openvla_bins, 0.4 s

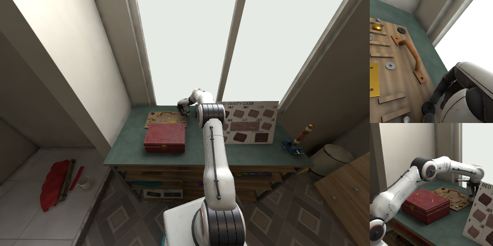R -14 -77 1114, -2 72 69, -67 -52 53, 10, tips 24 43 154, 25 88 157, 9 62 105, -14 57 93, -30 55 84. Base. Camera 709, 0 -74 -68

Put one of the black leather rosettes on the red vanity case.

128 128 128 128 128 128 0 129 131 127 129 125 128 128 128 123 128 128 123 129 129 124 128 128 128
